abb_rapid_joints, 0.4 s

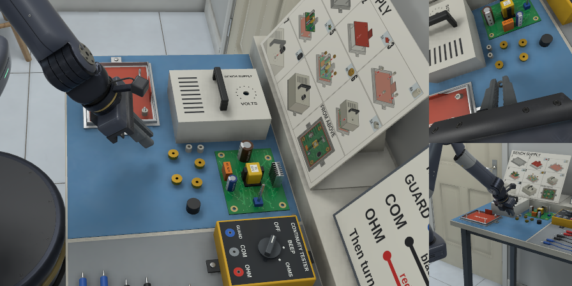R joints 24 31 103 55 27 95, 539 -123 59, 58 14 -80, 25 -97 1, 11. Torso joints 460. Base. Camera 654 -847 886, 1 67 -74, 98 12 13
MoveAbsJ [24.0,30.7,102.9,55.0,26.6,95.5], vmax, fine, tool0;
g_MoveTo 11.2;
Set_torso [460.2];
Set_base [0.0,0.0,0.0];

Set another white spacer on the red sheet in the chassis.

MoveAbsJ [22.6,19.8,120.7,68.0,23.8,81.0], vmax, fine, tool0;
g_MoveTo 0.1;
